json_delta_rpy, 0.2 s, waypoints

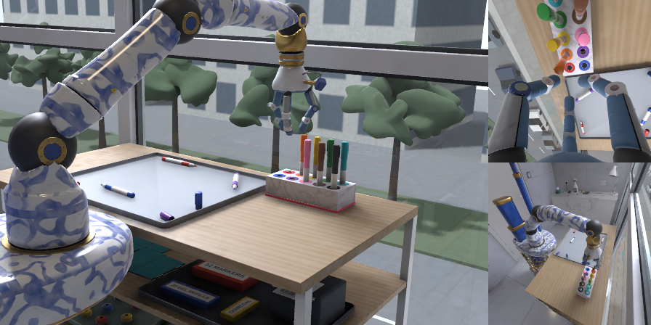R 668 -37 950, 9 1 -100, -84 54 -7, 34, tips 0 -25 147, 20 12 146, -23 13 146. Base. Camera -383 -937 1222, 68 69 -25, 71 -70 2

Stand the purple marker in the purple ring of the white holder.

{"arm": {"position": {"x": -30.1, "y": 53.3, "z": -27.3}, "rotation": {"roll": 1.7, "pitch": 1.3, "yaw": -8.0}, "grip": 0.30, "thumb": {"thumb_x": 0.0, "thumb_y": -4.0, "thumb_z": 0.2}, "index": {"index_x": 4.3, "index_y": 2.6, "index_z": 0.3}, "middle": {"middle_x": -2.8, "middle_y": 1.7, "middle_z": 0.3}}}
